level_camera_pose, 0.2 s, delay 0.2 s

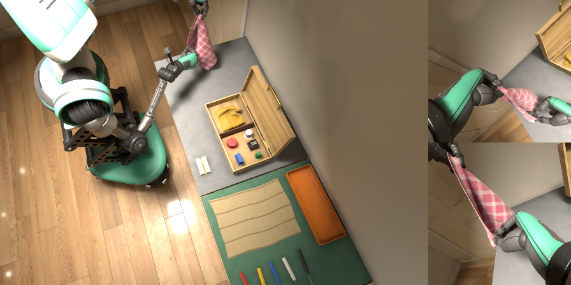R -117 1074 929, -8 38 92, 100 -1 9, 0, tips 15 40 124, 24 47 125, 6 48 126, -10 43 56, -22 42 51. L -64 896 961, 1 100 0, -99 0 -17, 0, tips 16 -53 122, 25 -64 125, 5 -55 123, -10 -43 56, -22 -42 51. Base. Camera 1230, 0 93 38, 100 0 0
R471769482492538592600499509000t500500500i500500500m500500500r500500500l500500500 L484724490501600500401500483000t500500500i500500500m500500500r500500500l500500500 B500500500

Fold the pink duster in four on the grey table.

Rt505535482i494485492m498483489 Lt503473484i497517494m500511494r500500501l501501501
